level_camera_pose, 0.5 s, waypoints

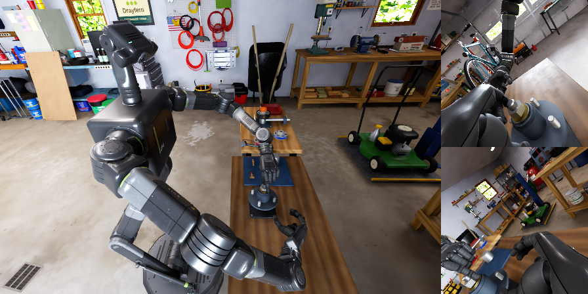R 214 657 467, -27 17 95, 96 0 28, 55, tips 15 12 125, 23 82 126, 7 82 125, -10 40 66, -21 40 59. L 171 655 628, 0 95 -31, -3 31 95, 39, tips 15 -11 124, 12 -87 125, 7 -43 74, -10 -40 66, -22 -39 59. Base. Camera 776, -3 57 82, 100 4 0
R554664367473517595596500528055t500500500i500500500m500500500r500500500l500500500 L543664407500595469497531595039t500500500i500500500m500500500r500500500l500500500 B500500500

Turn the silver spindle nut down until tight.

R553664367473517595596500528055 L537663411500595469499531595037i504505500m500500499r500500499l500500499
